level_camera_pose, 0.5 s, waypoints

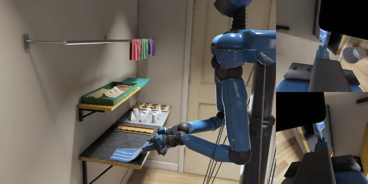R 81 623 1408, -89 43 17, -42 -90 12, 3. L 50 623 1299, -85 43 31, 42 90 -12, 3. Base. Camera 1468, 0 22 98, 100 -2 0
R520656602411543517458410512003 L513656575415543531542590488003 B500500500

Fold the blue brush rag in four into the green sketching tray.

R520651602411543517458410512000 L513651575415543531542590488000
